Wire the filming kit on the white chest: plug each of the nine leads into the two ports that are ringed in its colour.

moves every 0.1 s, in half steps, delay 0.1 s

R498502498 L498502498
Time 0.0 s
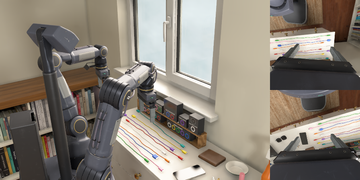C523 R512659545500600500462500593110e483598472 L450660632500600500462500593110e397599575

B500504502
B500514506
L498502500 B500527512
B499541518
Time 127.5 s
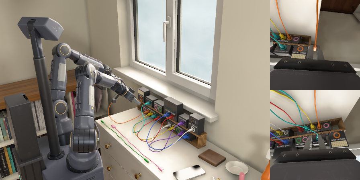C523 R502699661563573526464498593021e434617584 L478697700546584529445500584010e393606654

R510500397500538504500 L573510453
R510500397500538506500 L576522471
R510500397500538506500 L566534492
R510500399500538504500 L546536505
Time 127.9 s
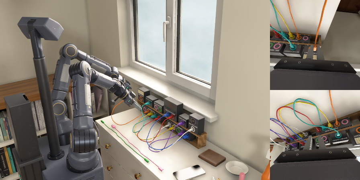C523 R505699640565575509490496599021e430612578 L493701692545584530445500584010e406610654

R506500397500538504500 L529530508
R506500395500538504500 L514520505
R508500397502538504500
R508500399502538506500
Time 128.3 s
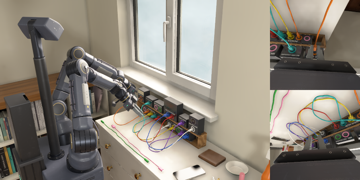C523 R506698618563577492518496598021e428609573 L499706694546584529445500584010e411613656

R506500397500536506500e514478467
R506500397500538506500
R506500397500538504500
R506500399500538504500
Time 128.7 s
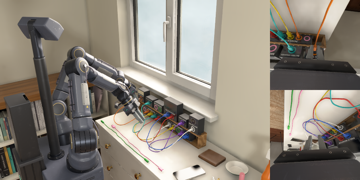C523 R508698597555580476545496589021e431605567 L499706694546584530445500584010e411613656

R504500402500536504500
R504500400500536506500
R504500400500538506500
R504500402500538504500
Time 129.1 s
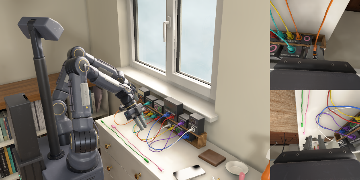C523 R509698579546582465564497577021e433602562 L499706694546584530445500584010e411613656

R504500404500536504500
R501500420500530504500
R500500440500522502500
R500500466500512502500
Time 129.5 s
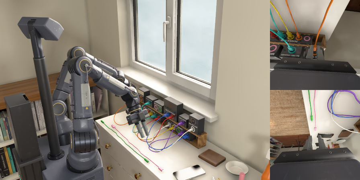C523 R510697558531584455583500556021e437600557 L499706694546584530445500584010e411613656

R501500486
R500502496
hold
hold
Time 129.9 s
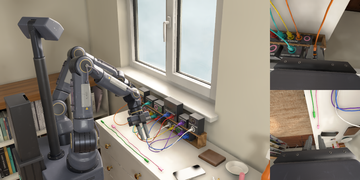C523 R510697555529584454585500553021e438599556 L499706694546584530445500584010e411613656

hold
R500502500
hold
R500502500
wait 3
L500500500
L502500502
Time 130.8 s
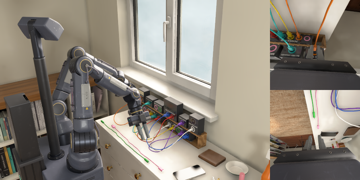C523 R510697555529584454585500553021e438600557 L499706694546584530445500584010e411613656

L504500504
L506502506
L508502505
L510500505
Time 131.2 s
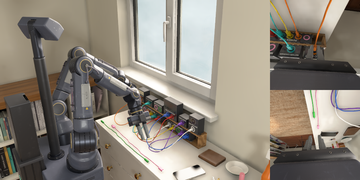C523 R510697555529584454585500553021e438600556 L500706695546584530445500584010e412614657

L510498503
L512498505502500498500
L517498509
L519498509504500496500
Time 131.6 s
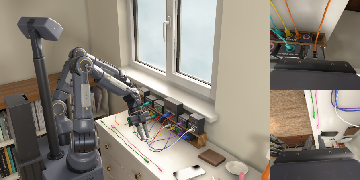C523 R510697555529584454585500553021e438600557 L501706696545585529445500584010e413615657

R500504500 L521498511
L521496513
L519496509
hold
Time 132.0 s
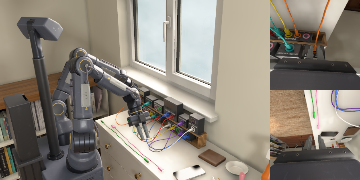C523 R510697555529584454585500553021e438600557 L502706697544585529445500584010e414616658

hold
L506500502
L496502496502500496500
L496502494
L496502494
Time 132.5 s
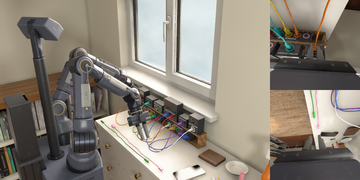C523 R510697556529584454585500553021e438600557 L502706697546584530445500584010e414615657

hold
hold
L496502494500500500510
L496502494500500500508
hold
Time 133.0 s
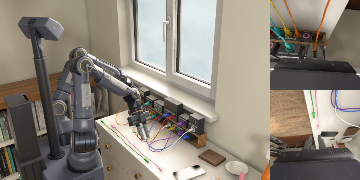C523 R510697556529584454585500553021e438600557 L502706697546583530445500584010e414614657

L496502494
hold
hold
R500504498 L498498498
